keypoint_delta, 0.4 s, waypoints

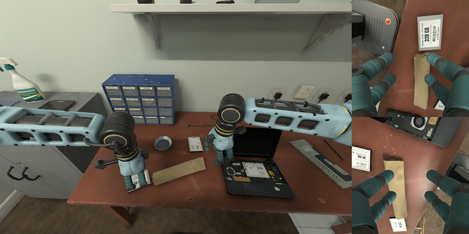R 155 415 275, 0 100 0, 28 0 -96, 45, tips 19 -31 131, 19 31 131, -19 31 131, -19 -31 131. L -129 420 196, 1 100 0, -28 0 96, 45, tips 19 31 131, 19 -31 131, -19 -31 131, -19 31 131. Base. Camera 581, 0 63 77, 100 0 0

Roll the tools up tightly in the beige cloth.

R499500501500501503503500495t500500500i500500500m500500500r500500500 L496495496498500503500500495t500500500i500500500m500500500r500500500 B500500500
